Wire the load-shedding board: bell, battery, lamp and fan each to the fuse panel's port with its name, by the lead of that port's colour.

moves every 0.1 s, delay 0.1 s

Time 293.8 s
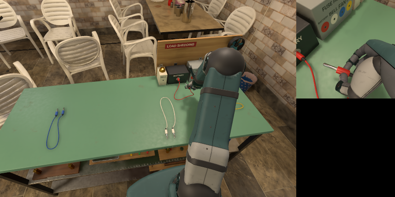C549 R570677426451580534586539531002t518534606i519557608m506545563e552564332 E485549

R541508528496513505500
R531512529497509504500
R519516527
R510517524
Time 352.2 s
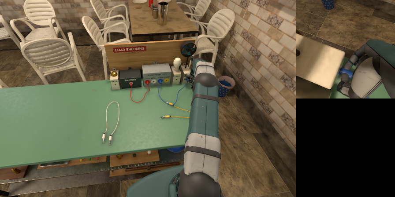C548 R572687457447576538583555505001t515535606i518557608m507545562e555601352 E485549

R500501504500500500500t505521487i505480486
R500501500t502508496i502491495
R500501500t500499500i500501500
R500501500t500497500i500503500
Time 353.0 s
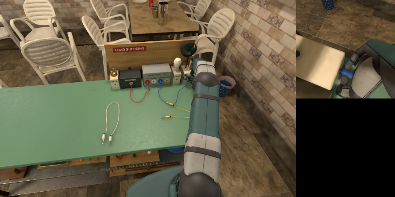C549 R572687456448576538583555505014t515526606i517565608m507544565e555599351 E485549

R506487495500501500500t502501500i500501500
R507482491500502500500t501503500m499501504
R507478480
R504477469500499499500m500500502
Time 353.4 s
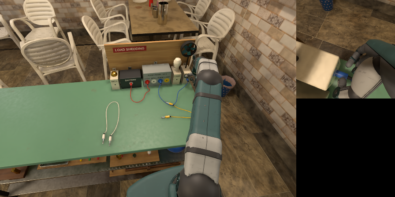C549 R574682454448576539583555504016t517525606i517568608m507543572e556594349 E485549

R496480463500491496500
R487487462499483493500m500500501
R480493463499476491500
R475497465499472489500
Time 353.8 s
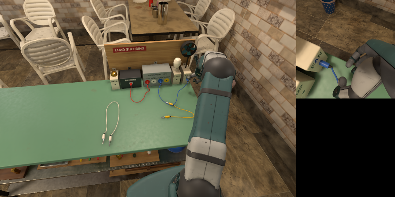C549 R572674437448580531585549518015t517526606i517568608m506543574e554572338 E485549

R473500465499470488500
R473502466500470488500
R473503466500470488500
R472504467499470488500
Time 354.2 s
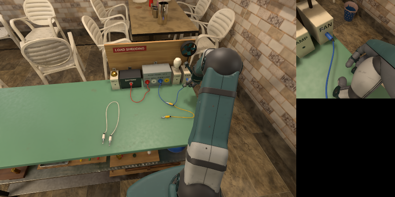C549 R563674423453587512579536550015t517526606i517568608m506543574e550564332 E485549

R472506467499470488500
R472507467500470488500
R473508467500470487500
R473509467501470487500
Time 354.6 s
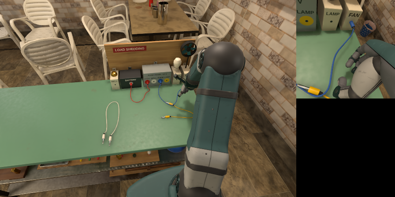C549 R552677408468595494555523580015t517526606i517568608m506543574e545557326 E485549

R473510467501471488500
R472511468501471488500
R474512469501472488500
R476512472501474489500
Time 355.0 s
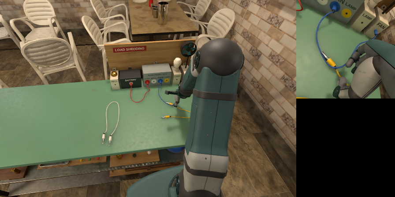C549 R542681394491599487519514597015t517526606i517568608m506543574e540553321 E485549

R481509478500480492500
R487506486500487495500
R493503493500494497500
R497501498500498499500
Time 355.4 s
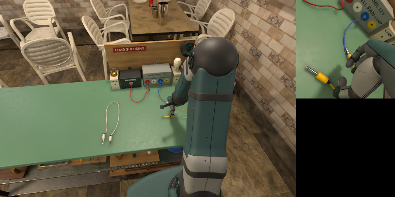C549 R536685384508599489491512599015t517526606i517568608m506543574e537552320 E485549

R499500500
hold
R499501500t500501500
R498504497500499500500t500502499i500498499m500500499
R497509494500498499500t500502500i500497500m500501500
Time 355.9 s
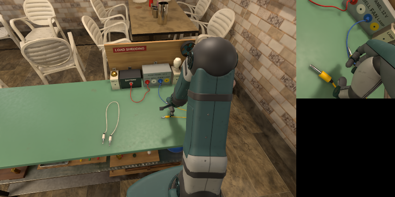C549 R535685383509599489489512599015t517526606i517568608m506543574e536552320 E485549

R496516492500497499500i500498500m500500499
R495520492500497499500t500502500i500498499m500500497
R496520494500497499500t501500500i500499500m500499500
R498517497t500502499i500497499m500500499
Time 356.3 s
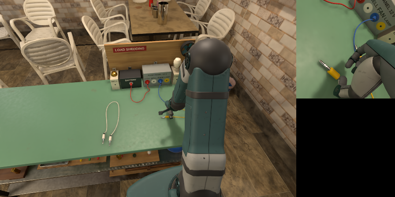C549 R533692380511599489485512598012t517528606i517566607m506544572e535556325 E485549

R499512499t500499500i500499500m500500502
R500508500t500500501i500501501
R500504500i500501501
hold
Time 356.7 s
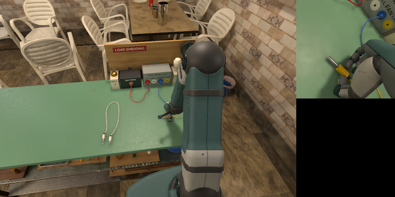C549 R533697380511599489484512598011t517528606i518565608m506543574e535558328 E485549

hold
Rt500505500i500495500
hold
Ri500495500
Rt500502500i501495500
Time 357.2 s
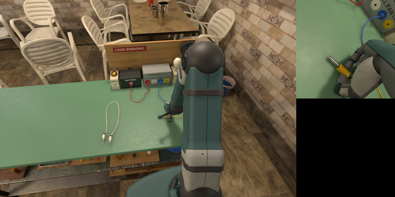C549 R533697380511599489484512598006t518532607i518562608m506543574e535558328 E485549

Ri501495500
Rt500498500i500499500
Rt500500498i500499498m500500499
Ri500499498m500500497
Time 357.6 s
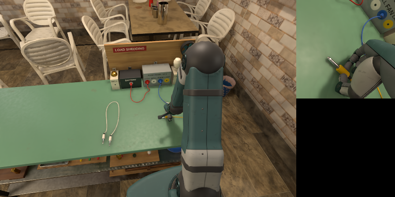C549 R533697380511599489484512598003t517533607i519558608m506543574e535558328 E485549

Rt500503499i500497499
Rm500500497
Rm500500497
Rt501503499m500500497
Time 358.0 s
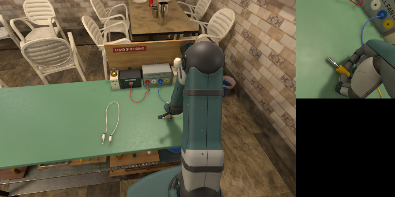C549 R533697380511599489484512598003t517533606i518558608m506543571e535558328 E485549

Ri501497499m500500497
R501501500500503501500t500502499
R503501500501508504500t500501499
R506501499502514507500t500501500i500498499m500500501
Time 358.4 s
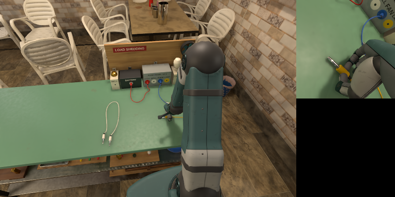C549 R533697380510599489486512598002t518534606i519558608m506543567e535558328 E485549

R508502498502518509500m500500502
R508502498503519510500
R508502498504520510500m500500502
R507502498505520511500
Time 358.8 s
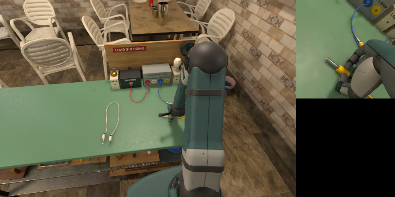C549 R535697380494600493511508599002t518534606i519558608m506543569e538559329 E485549

R506502498505520511500t500500499m500500502
R505502498507519511500
R504502498508518512500
R503502498510517512500t500500501
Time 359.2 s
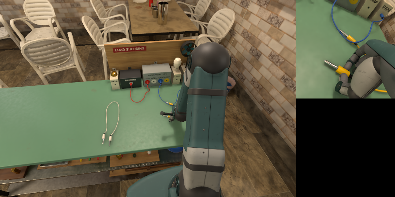C549 R537698380479598503535504594002t518533606i519558608m506543571e540560330 E485549

R502502499511516512500
R501503499511514511500
R500503499511511510500t500501500i500499500
R500502499508507507500
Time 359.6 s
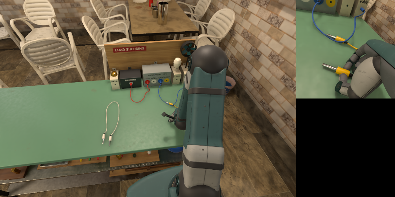C549 R537698380465590526557498582003t518533607i519558608m506543571e541565335 E485549

R500502500504503503500
R500502500501501501500
hold
hold
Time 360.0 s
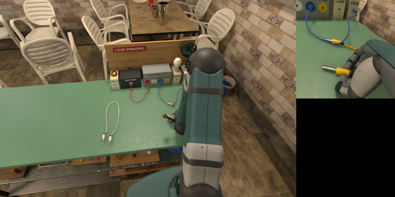C549 R537698380462586533561496579003t518533607i518558608m506543571e541567336 E485549

Rt500504498i501495498
Rt501508496i502491496m500500499
Rt501513494i502488493m500500497
R500501500t501513494i502488493
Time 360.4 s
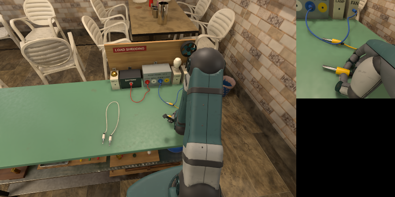C549 R537698380462586533561497579002t518534606i518557608m506543570e541567336 E485549

R500498500t501514493m500500497
R501494500t501513493m500500497
R504488500500501500500i502488493m500500497
R508483499500502500500m500500497
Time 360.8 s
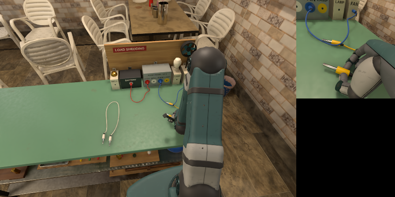C549 R537696380462587533561497579001t518534606i519557608m506543566e541566335 E485549

R519482495500505500500
R532484491500509500500
R542489488500511500500m500501499
R546493487500513500500
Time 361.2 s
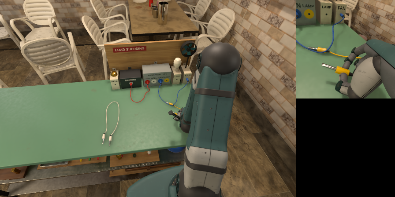C549 R549689377466586537570497571001t518534607i521557608m506544564e547558327 E485549

R548495486500513500500
R549496485500513499500
R549496485500513499500
R549496486500514500500
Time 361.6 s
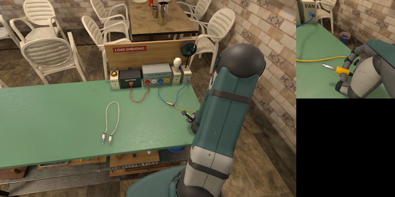C549 R569687372474586543583497556002t518534607i521557608m506544563e557556322 E485549

R549496486500514500500
R549496485500513500500
R549496485500512499500
R549496485499512499500
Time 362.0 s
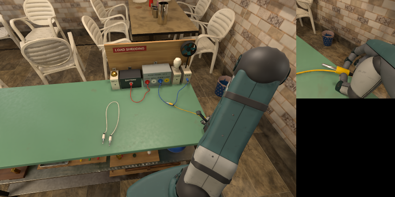C549 R590685366483586547592497539002t518534607i521557608m506544563e566555316 E485549

R549495485499512500500
R548495485500512500500
R544496486500510499500
R537497488500508499500
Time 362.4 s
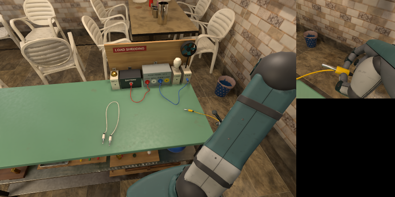C549 R609683361491586549597497524002t518534607i521557608m506544563e572555310 E485549

R527498491500506499500t503513493m500501499
R518498493500504500500
R510499496
hold
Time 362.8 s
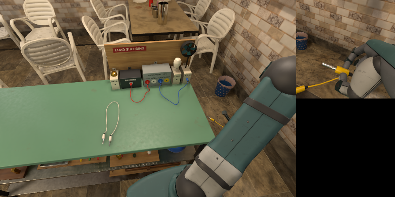C549 R617682359494586550598497518002t519534607i521557608m506545562e574555308 E485549

hold
hold
R500500499500500500500
hold
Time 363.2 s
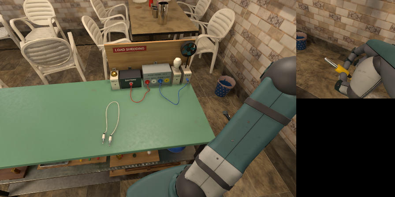C549 R618682358494587550598497518002t520535606i521557608m506545562e575555307 E485549

hold
hold
hold
hold
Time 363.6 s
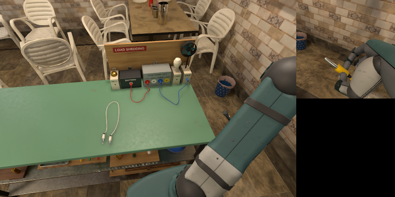C549 R618682358494587550598497518002t520535606i521557608m506545562e575555307 E485549

hold
hold
hold
hold
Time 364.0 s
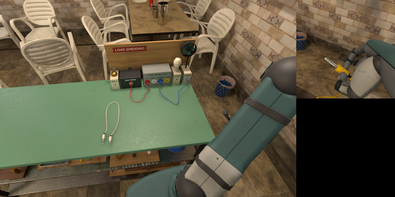C549 R618682358494587550598497518002t520535606i521557608m506545562e575555307 E485549

hold
hold
hold
hold
